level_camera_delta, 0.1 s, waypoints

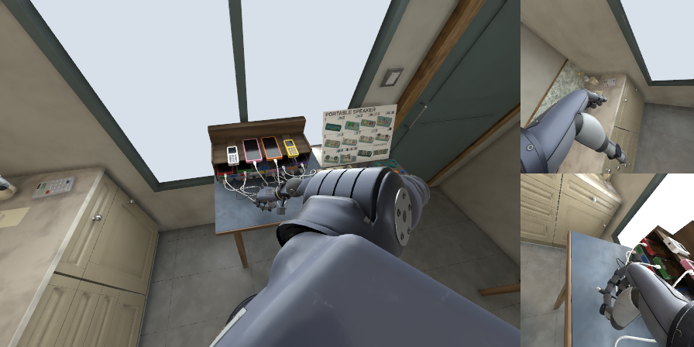R 13 721 401, -7 100 -5, -92 -5 39, 0, tips 18 38 105, 19 54 108, 7 45 62, -10 42 56, -22 42 51. L -479 237 214, 0 100 0, 79 0 -61, 96, tips 15 12 123, 21 -106 124, 4 -106 125, -13 -107 122, -28 -104 102. Base. Head -53 50. Camera 756, 0 76 65, 100 0 0

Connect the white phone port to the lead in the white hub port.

R485457517500557500501t502515491i503484489m500500501r501499501l501499501 L500500499500500500500 B500500500 E502500
